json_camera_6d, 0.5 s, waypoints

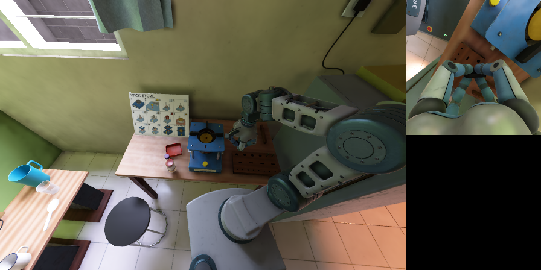R 180 47 681, 1 61 79, 22 -77 59, 13, tips 0 -15 157, 16 0 156, 0 17 157, -19 0 157. Base. Head -11 52. Camera 771, 0 -61 -79
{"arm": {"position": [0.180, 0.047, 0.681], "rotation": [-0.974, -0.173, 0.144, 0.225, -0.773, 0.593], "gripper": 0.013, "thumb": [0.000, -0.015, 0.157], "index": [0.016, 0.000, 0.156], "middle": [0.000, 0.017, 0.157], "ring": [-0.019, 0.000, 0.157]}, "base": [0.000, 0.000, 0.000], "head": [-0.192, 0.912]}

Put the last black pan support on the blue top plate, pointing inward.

{"arm": {"position": [0.043, 0.016, 0.660], "rotation": [-0.739, -0.534, 0.411, 0.674, -0.585, 0.452], "gripper": 0.000, "thumb": [0.000, -0.003, 0.151], "index": [0.001, 0.000, 0.148], "middle": [0.000, 0.000, 0.148], "ring": [-0.002, 0.000, 0.148]}, "base": [0.000, 0.000, 0.000], "head": [-0.190, 0.912]}
